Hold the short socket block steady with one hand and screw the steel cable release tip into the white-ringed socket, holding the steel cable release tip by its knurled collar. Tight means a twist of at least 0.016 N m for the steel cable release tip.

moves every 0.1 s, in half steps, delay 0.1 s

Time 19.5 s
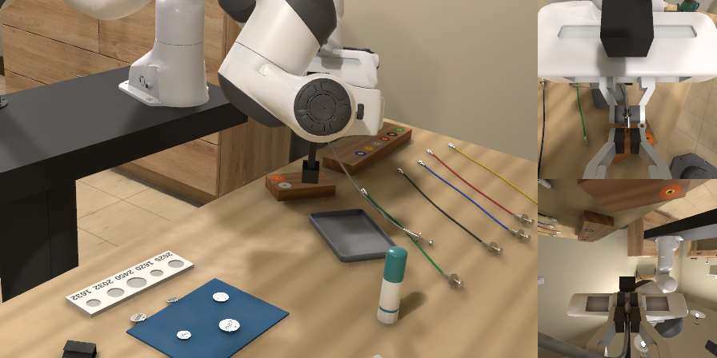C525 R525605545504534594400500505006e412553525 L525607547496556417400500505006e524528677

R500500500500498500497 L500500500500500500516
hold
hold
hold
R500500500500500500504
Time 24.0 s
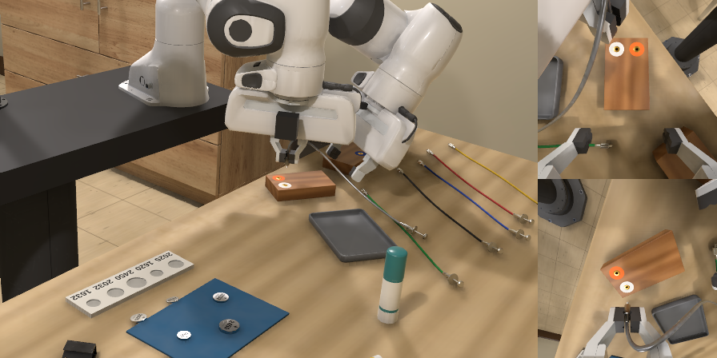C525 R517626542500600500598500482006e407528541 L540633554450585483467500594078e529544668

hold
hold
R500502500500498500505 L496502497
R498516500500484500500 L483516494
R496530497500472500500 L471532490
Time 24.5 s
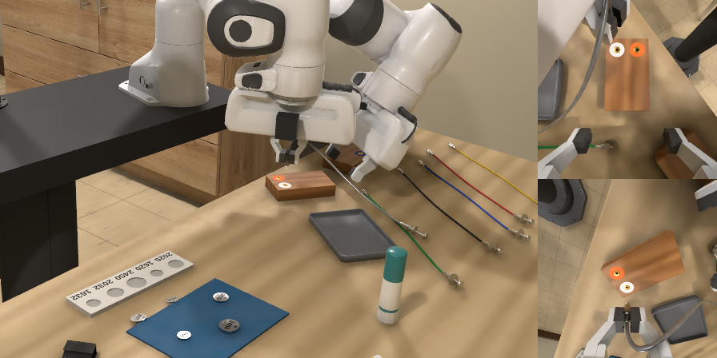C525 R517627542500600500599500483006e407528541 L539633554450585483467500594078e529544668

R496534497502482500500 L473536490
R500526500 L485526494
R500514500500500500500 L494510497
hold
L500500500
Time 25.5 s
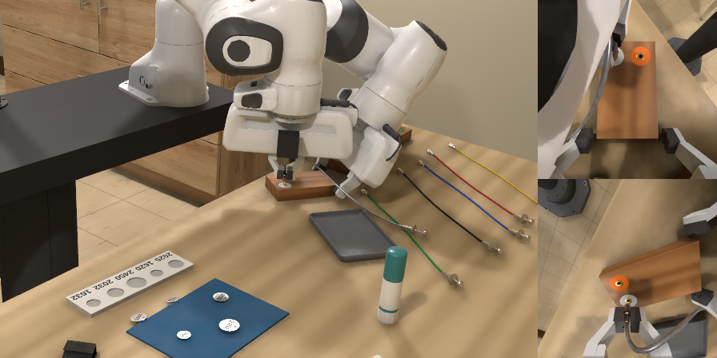C525 R516633542500600500600500496006e408531539 L534640552450585483467500594072e529547666

L500500500500500500496
L500500500500500500496
L500500500500500500496
L500500500500500500496
L500500500500500500496
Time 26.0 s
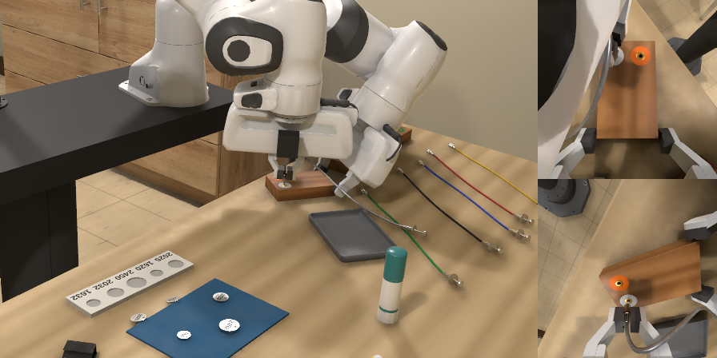C525 R516633542500600500600500496006e408531539 L534639552450585483467500594062e529547666

L500500500500500500496
L500500500500500500496
hold
L500500500500500500496
hold
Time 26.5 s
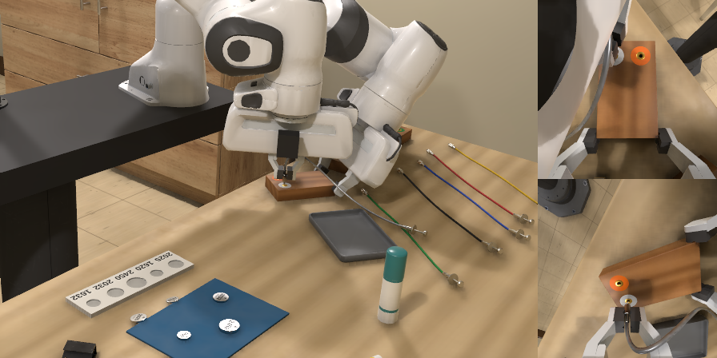C525 R516633542500600500600500496006e408531539 L534639552450585483467500594060e529547666

hold
R502502498
hold
R502504500
hold
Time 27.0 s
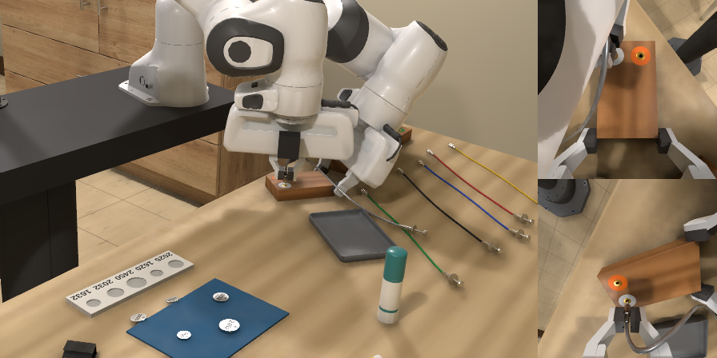C525 R516634541500600500600500496006e409532539 L534639552450585483467500594060e529547666

R500504500
R498506500
R500508500
R500510500
hold
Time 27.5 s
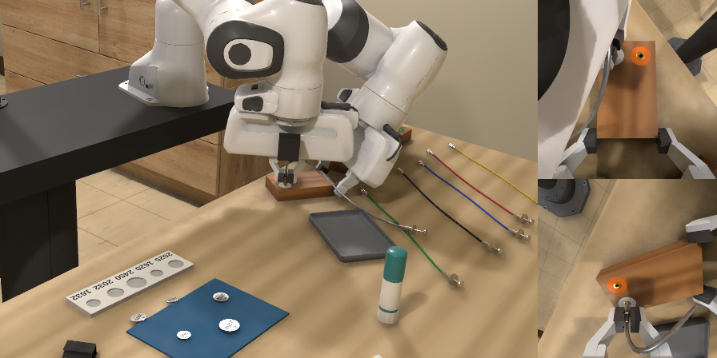C525 R516635542500600500600501496006e409532539 L534639552450585483467500594060e529547666

hold
R500504500500546500500
R500504500500592500500
R500504500498606500500
R500504498498606500500
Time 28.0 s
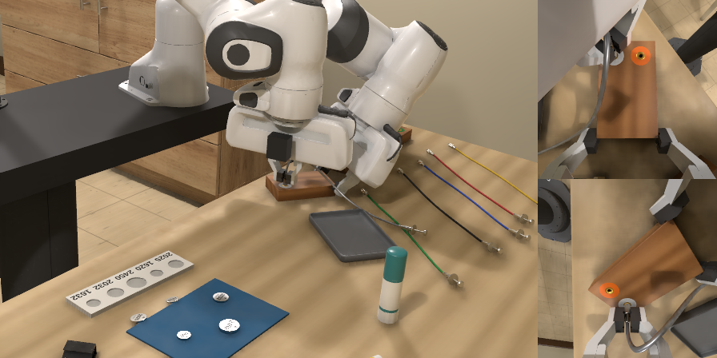C525 R516635542500600500588500452006e409532542 L534640552450585482467500594060e529547666

R500504498500606500500
R500504498500606500500
R500504498498606500500
R500504498498604500500
R500504498500596500500
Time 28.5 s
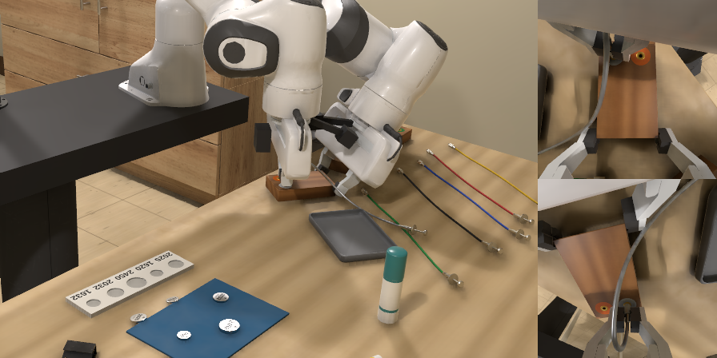C525 R516635542500600500503500400006e410530549 L534639552450585482466500594060e529547666

R500504498500580500500
R501504496500546500500
R501504496500516500500
hold
hold
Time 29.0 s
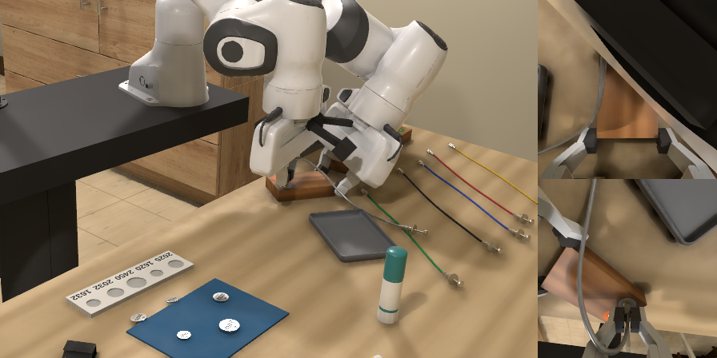C525 R516635542500600500456500410006e411530553 L534639552450585482466500594060e529547666

R500504498500500500510
R500504498500500500508
hold
hold
hold
hold
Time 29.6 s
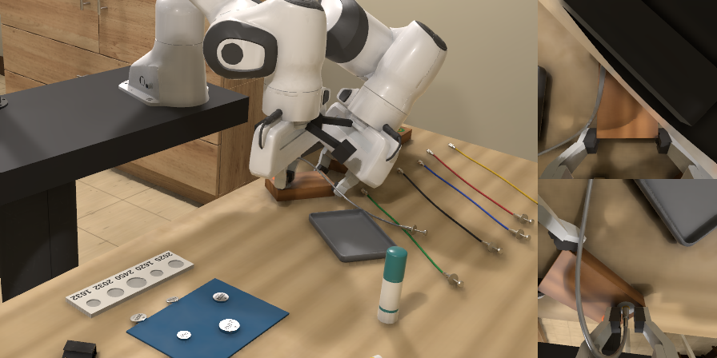C525 R516636541500600500456500410014e411530552 L534639552450585483467500594060e529547666

R502498500500492500500
R500500500500454500500
R500500500500414500500
R500500500500396500500
R500500500500394500500 L500500500
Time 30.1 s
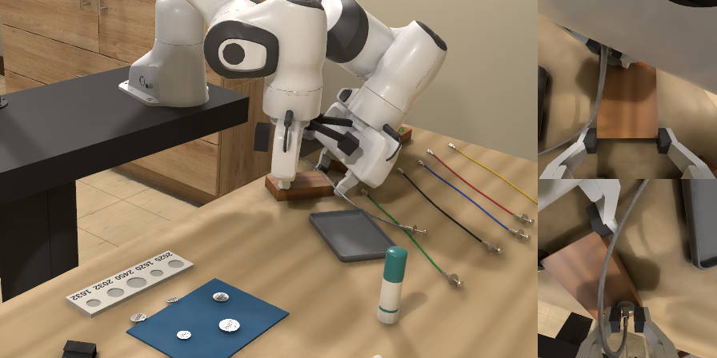C525 R516635542500600500500500400014e411530550 L534639552450585483467500594060e529547666

R500500500500394500500
R500500498500394500500
R500500500502396500500
R500500500502398500500
R500500500500406500500
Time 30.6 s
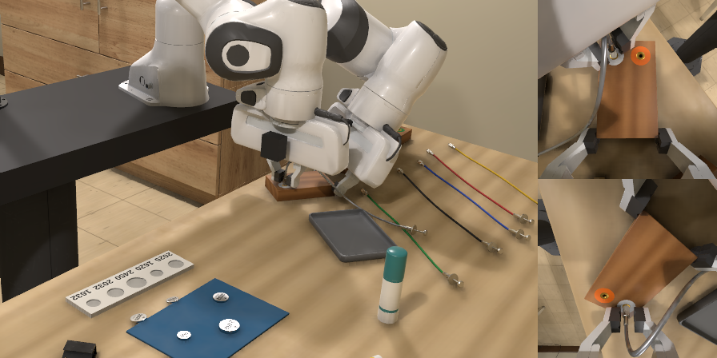C525 R516635542500600500581500442014e410532543 L534639552450585483467500594060e529547666

R500500500500422500500
R500500500502456500500
R500500498502488500500
hold
R500500500500502500496
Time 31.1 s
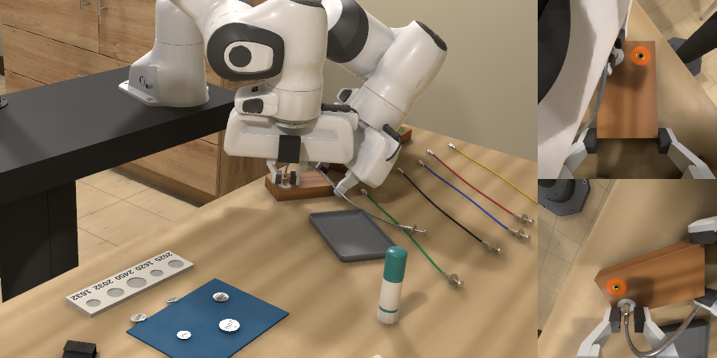C525 R517635542500600500600500497014e409533539 L534639552450585483467500594060e529547666

hold
hold
hold
R500500500500500500497
hold
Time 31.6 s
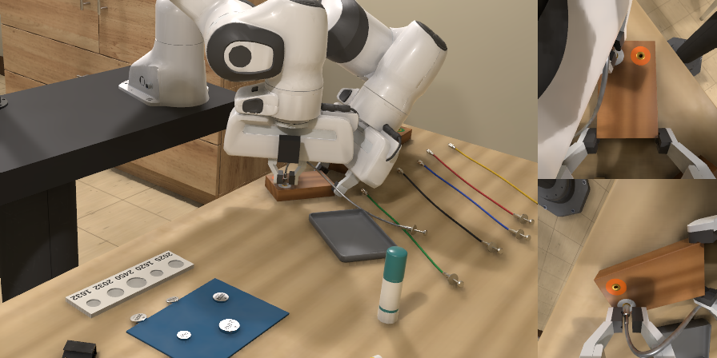C525 R516635541500600500600500496006e409533539 L534639552450585482467500594060e529547666

R500500500500508500500
R500500500500546500500
R500500500500586500497
R500500500500604500500
R500500500498606500500
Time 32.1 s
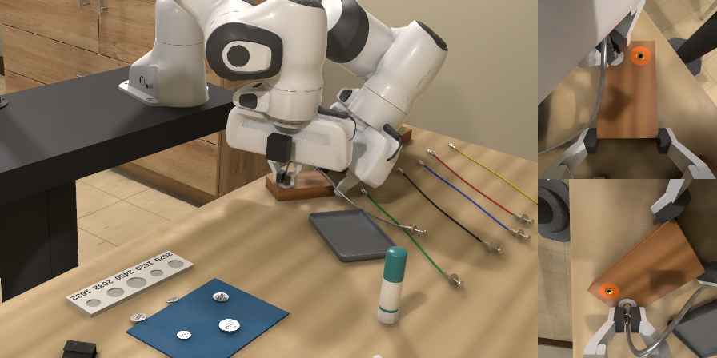C525 R516635542500600500588501452006e409532541 L534639552450585483467500594060e529547666

R502500500498606500505
R502500500500604500500
R502500500500604500500
R500500498498604500500
R502500498498594500500
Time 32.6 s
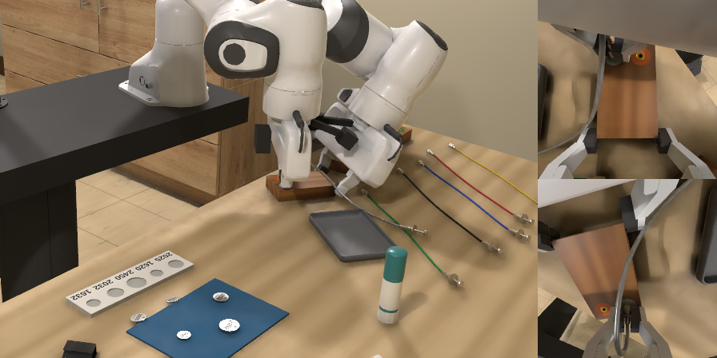C525 R516635542500600500502500400006e410530548 L534639552450585482466500594060e529547666

R502500498500578500510
R502500498500544500508
R500502502500504500500
R500500502500454500500
R498500500500412500500
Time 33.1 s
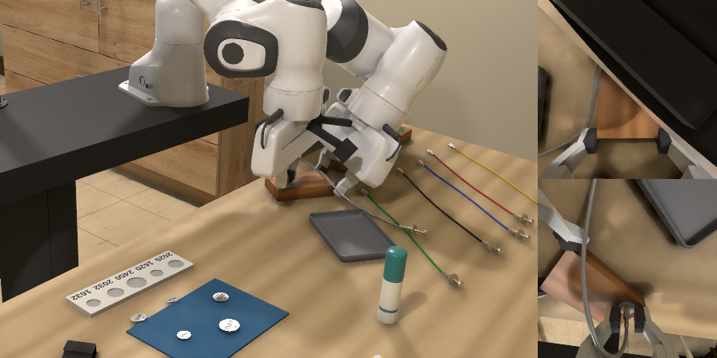C525 R517635542500600501462501407014e411530552 L534639552450585483467500594060e529547666

R498500498500394500500
R500502500500392500500
R502500500500394500500
R500500498500396500500
R500500500500396500500
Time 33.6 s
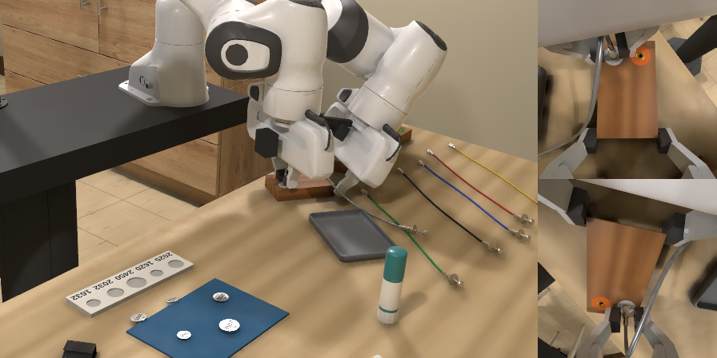C525 R517635542500600500551500414014e410531545 L534639552450585483467500594060e529547666

R500500500502396500500
R500500500502406500500
R498500498500422500500
R500500502500456500500
R500500500502488500500
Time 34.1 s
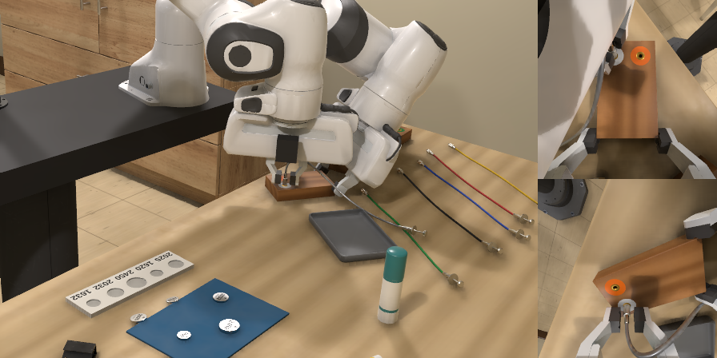C525 R516635542500600500600500495014e409533539 L534639552450585483467500594060e529547666

hold
R500500500500502500496
hold
hold
hold
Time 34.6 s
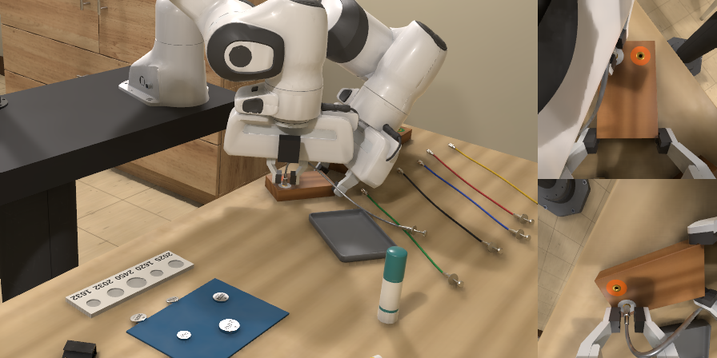C525 R516635542500600500600500496013e409533539 L534639552450585483467500594060e529547666

R500500500500500500497
hold
R500500500500500500497
hold
R500500500500508500500
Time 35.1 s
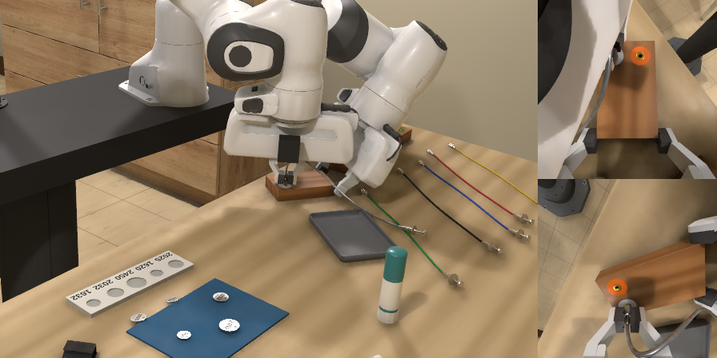C525 R516635542500600500600500496006e409533539 L534639552450585483467500594060e529547666

R500500500500546500505
R500500500500586500500
R500500500500604500500
R500500500498604500500
R500500500498604500500
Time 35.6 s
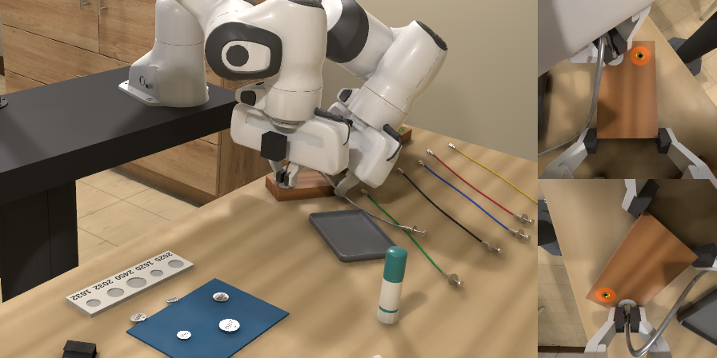C525 R516635542500600500575501434006e409532542 L534639552450585483467500594060e529547666

R502500500500604500500
R502500498500604500500
R502500498500604500500e506498533
R500500498498594500500
R500500498498578500500
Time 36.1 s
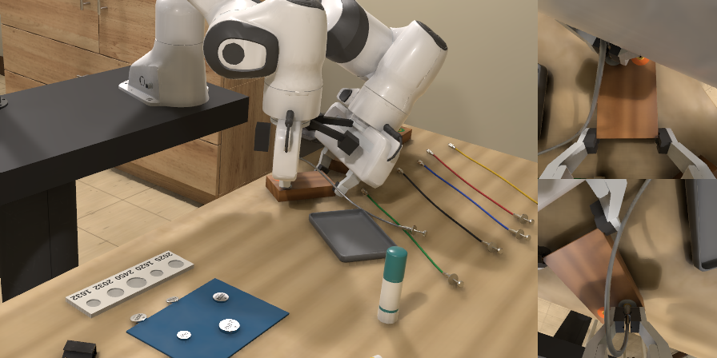C525 R516635542500600501483501401006e410530550 L534639552450585482466500594060e529547666

R500500498500546500500
hold
hold
hold
R500500498500498500510
R500500498500498500508
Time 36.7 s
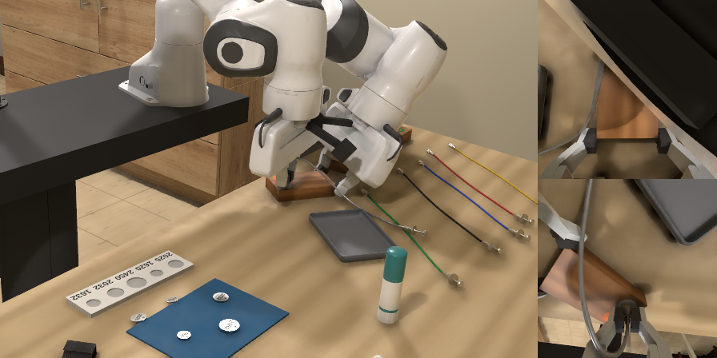C525 R516635542500600500456500410006e411530553 L534639552450585482466500594060e529547666

hold
hold
hold
hold
R500500500500476500500
R500500500500432500500
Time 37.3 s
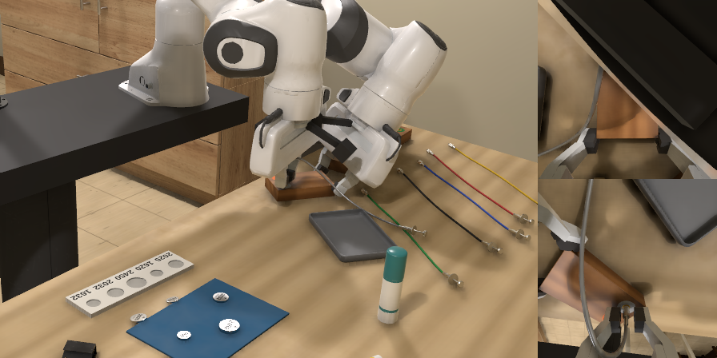C525 R516635542500600500456500410014e411530553 L534639552450585483467500594060e529547666

R500500500500402500500
R500500500500394500500
R500500500500394500500
R500502500500394500500
R500502500502394500500
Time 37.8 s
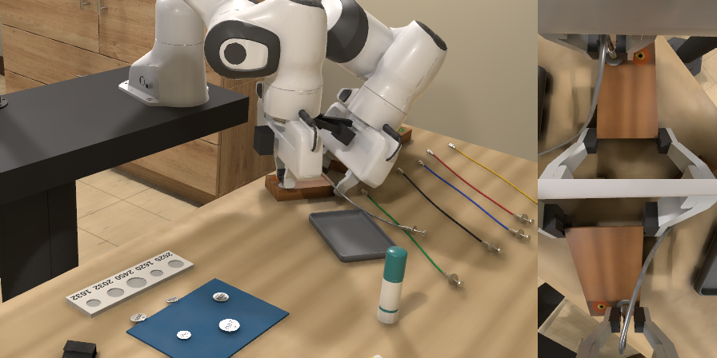C525 R516635541500600500541500409014e410531547 L534639552450585483467500594060e529547666

R500500500502396500500
R500498498500402500500
R500500502500412500500
R500502500502438500500
R500502500502472500500
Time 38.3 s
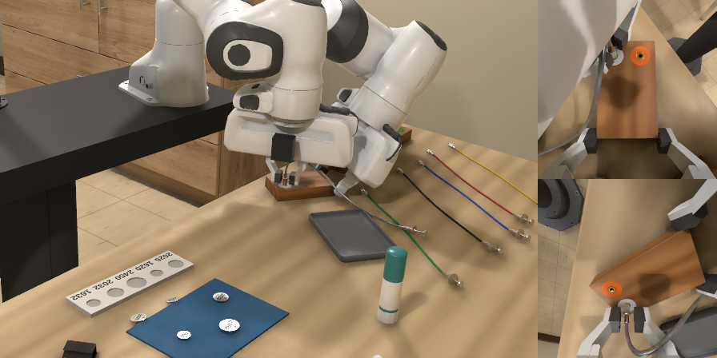C525 R516635542500600499599500484014e409532540 L534639552450585483467500594060e529547666

hold
hold
R500500500500502500496
hold
hold
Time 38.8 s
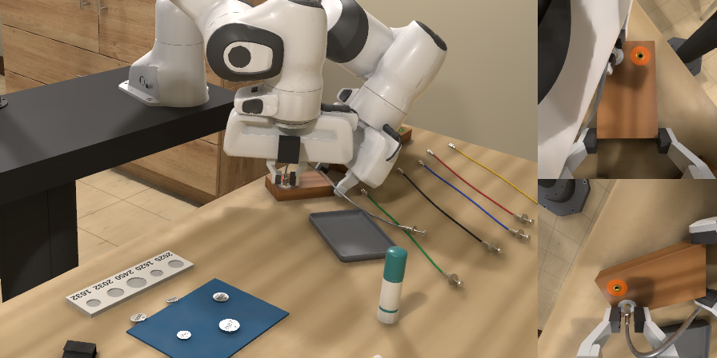C525 R516636541500600500600500497014e409533539 L534639552450585483467500594060e529547666

hold
hold
R500500500500500500497
hold
R500500500500500500497
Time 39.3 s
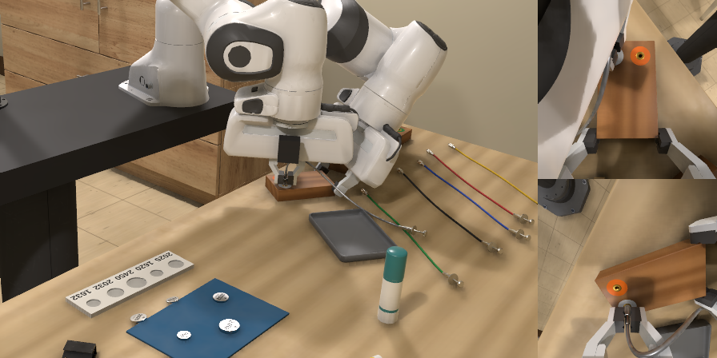C525 R516635542500600500600500497006e409532539 L534639552450585483467500594060e529547666

R500500500500526500500
R500500500500570500500
R500500500500598500505
R500500500500604500500
R500500500498604500500
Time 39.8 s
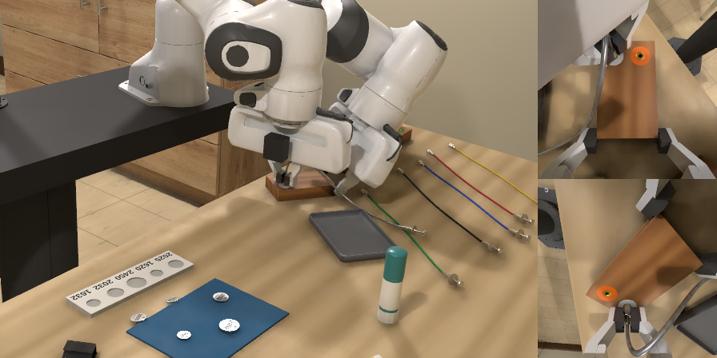C525 R516635542500600500582500443006e409532542 L534639552450585483467500594060e529547666

R502500500498604500500
R502500498500604500500
R500500498500604500500
R500500498500600500500
R502500498498590500500
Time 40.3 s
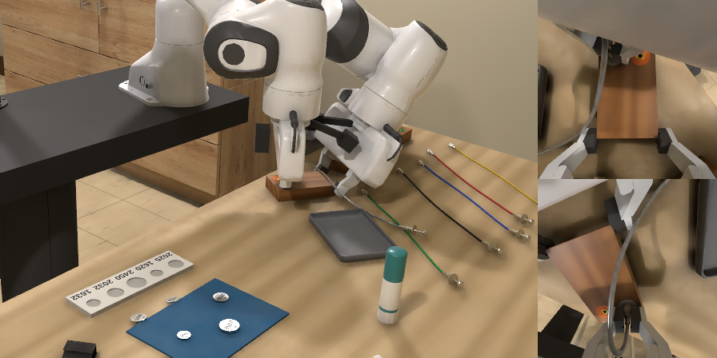C525 R516635542500600501493501400006e410530549 L534639552450585482466500594060e529547666

R502500498498562500510
R500498498500526500508
hold
hold
hold
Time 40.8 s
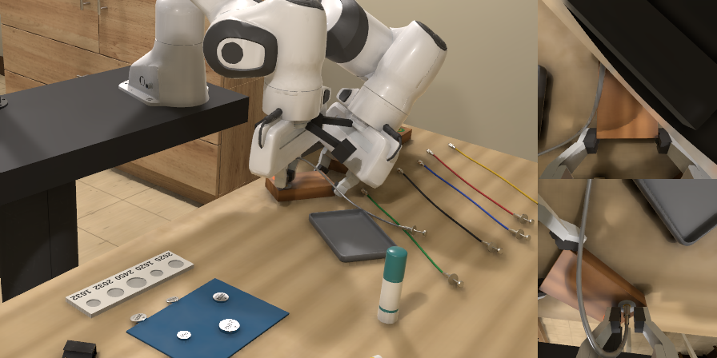C525 R516635542500600500455500411014e411530553 L534639552450585482467500594060e529547666

hold
R500502502500474500500
R500502500500430500500
R500500500500402500500
R500500500500394500500
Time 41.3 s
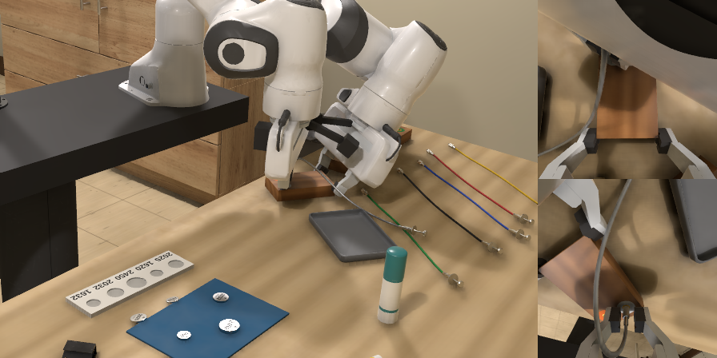C525 R516635542500600500480500402014e411530551 L534639552450585483467500594060e529547666

R500500500500394500500
R500502498500396500500
R500500498502396500500
R500500502502394500500
R500500500500400500500
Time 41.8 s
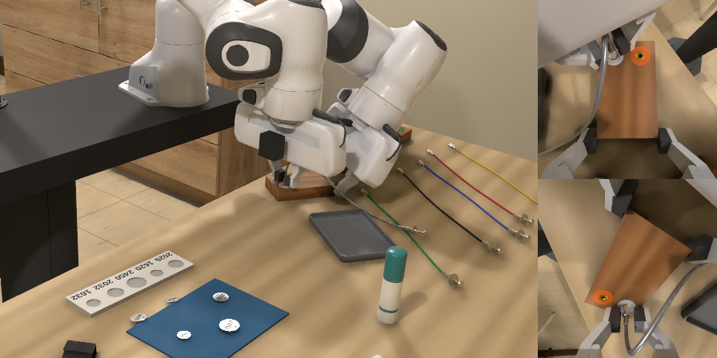C525 R516635541500600500581500442014e410531544 L534639552450585483467500594060e529547666

R500500500500412500500
R500500500502438500500
R500500500502474500500
hold
hold
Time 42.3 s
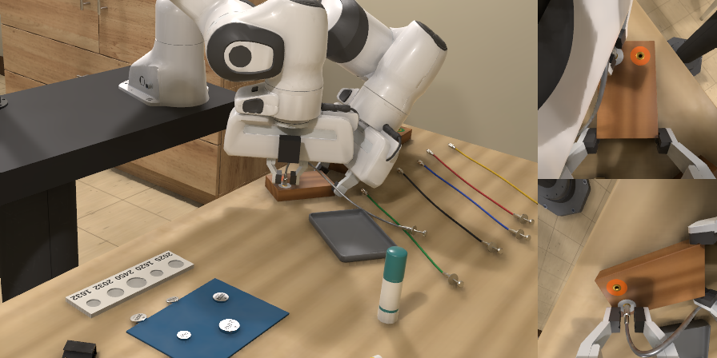C525 R517635542500600500600500497014e409533539 L534639552450585483467500594060e529547666

R500500498500502500496
hold
hold
hold
hold
R498500500500500500497
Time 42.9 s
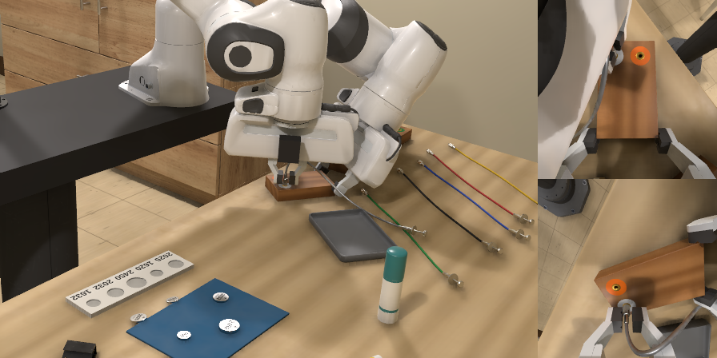C525 R517635542500600500600500496010e409533539 L534639552450585483467500594060e529547666

hold
R500500500500500500497
hold
hold
R500500500500524500505
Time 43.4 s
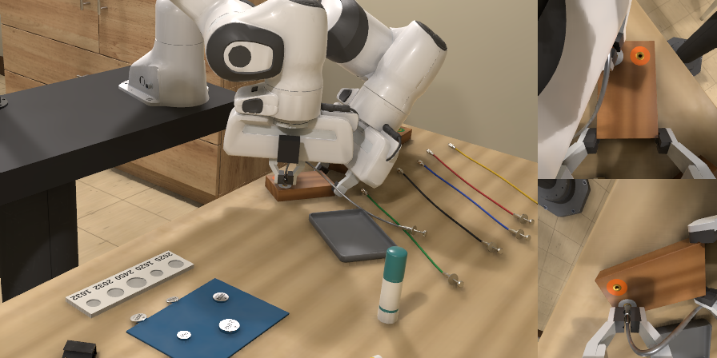C525 R516635542500600500600500496006e409533539 L534639552450585483467500594060e529547666

R500500500500568500500
R500500500498598500500
R500500500498606500500
R500500500500604500500
R502500500500604500500
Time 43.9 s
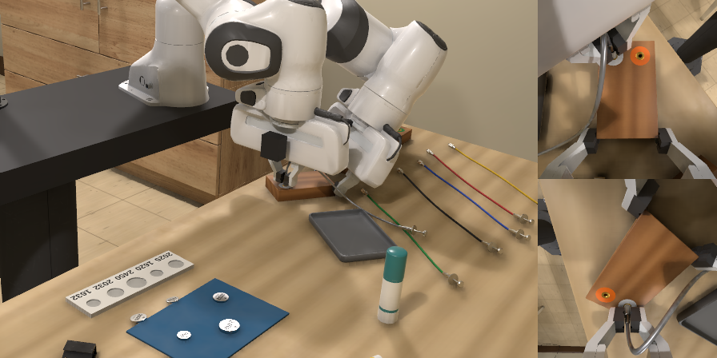C525 R516635542500600500575500434006e410531543 L534639552450585482467500594060e529547666

R502500500498604500500
R502500500498604500500
R500500498500598500500
R500500498500588500500
R500500498500564500500
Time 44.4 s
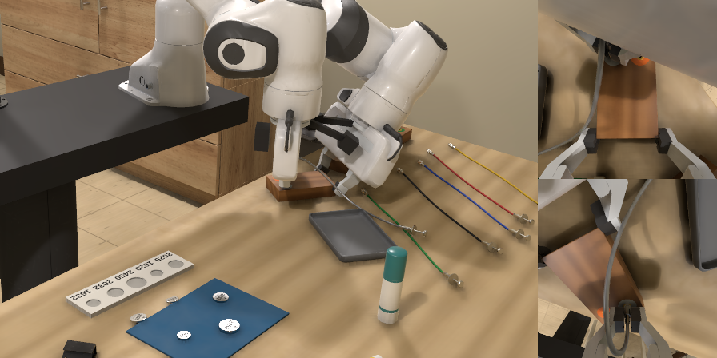C525 R516635542500600500484500401006e410530550 L534639552450585482466500594060e529547666

R500500498500528500500
R500500498
hold
hold
R500500498500498500510
R500500498500498500508
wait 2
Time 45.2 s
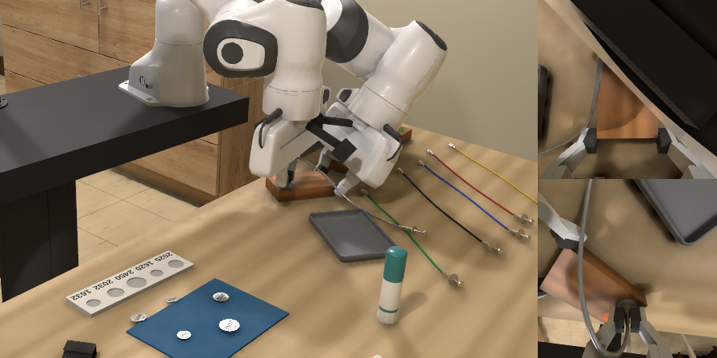C525 R516635542500600501456500410006e411530552 L534639552450585482466500594060e529547666

hold
hold
R500500502500474500500
R500500502500430500500
R500500500500402500500
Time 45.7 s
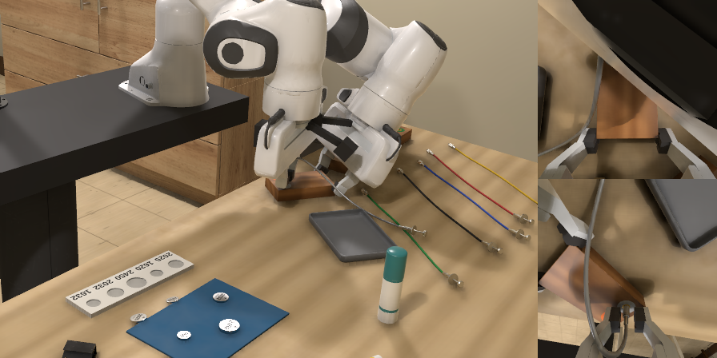C525 R516635542500600500463500407014e411530552 L534639552450585483467500594060e529547666

R500500500500394500500
R500500500500394500500
R500502498500396500500
R500502498500396500500
R500500500502394500500
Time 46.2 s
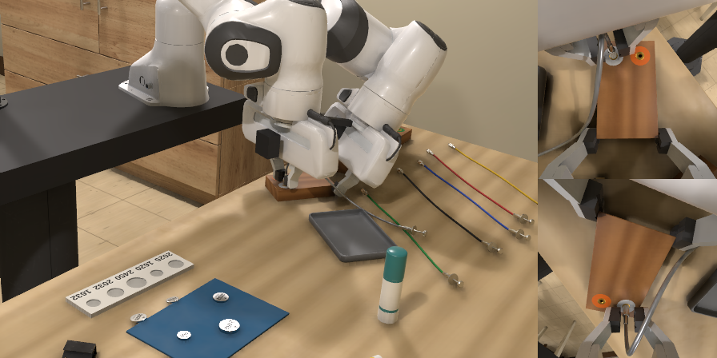C525 R516636541500600500567500426014e410531545 L534639552450585483467500594060e529547666

R500498500502400500500
R500500500500412500500
R500502502500438500500
R500502500502474500500
R500500498
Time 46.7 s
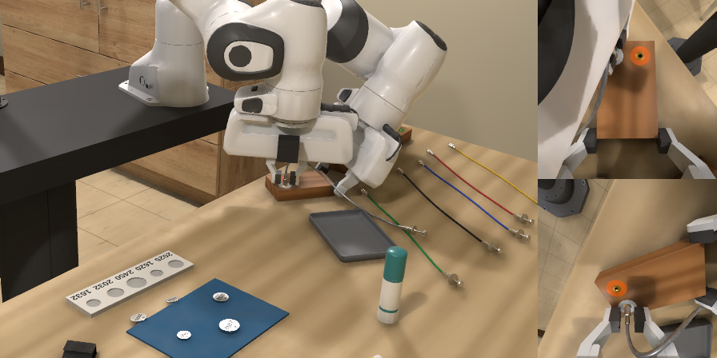C525 R516635542500600500600500497014e409533539 L534639552450585483467500594060e529547666

R500498498500502500500
R500500500500502500496
hold
hold
R500500500500500500497
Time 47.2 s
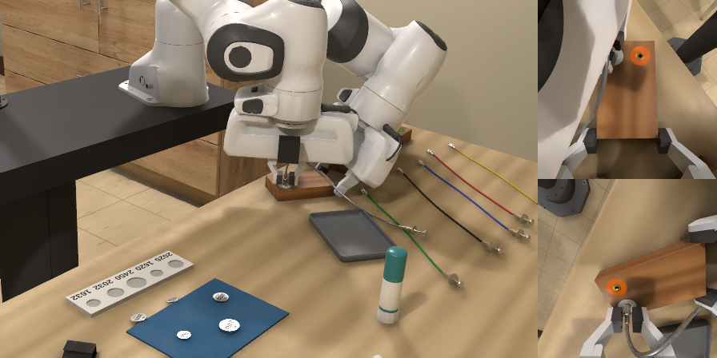C525 R516635541500600500600500496010e409533539 L534639552450585483467500594060e529547666

hold
R500500500500500500497
hold
hold
R500500500500524500505
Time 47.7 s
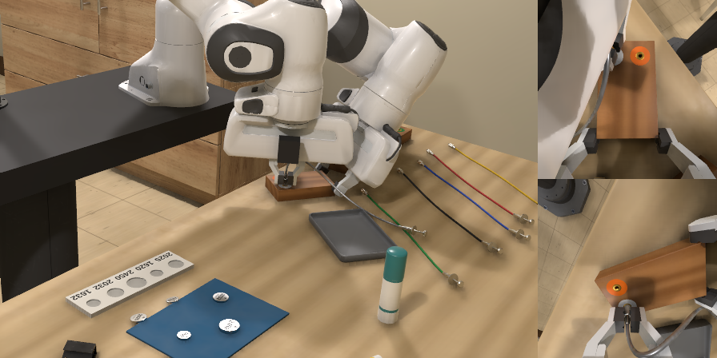C525 R516635541500600500600500496006e409533539 L534639552450585483467500594060e529547666

R500500500500568500500
R500500500498598500500
R500500500498606500500
R500500500500604500500
R502500500500604500500
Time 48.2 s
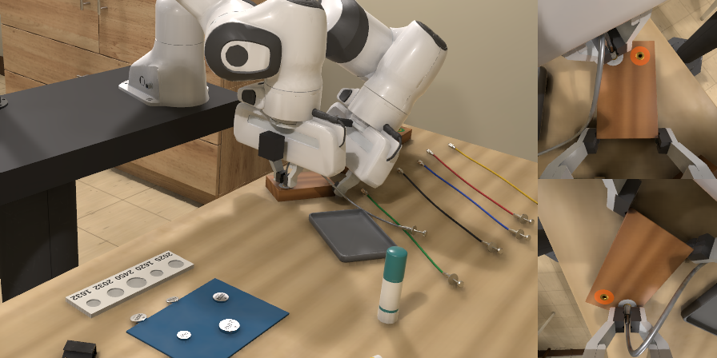C525 R516636541500600500575500434006e410531543 L534639552450585482467500594060e529547666

R502500500498604500500
R502500500498604500500
R500500500500598500500
R500498498500588500500
R500498498500564500510
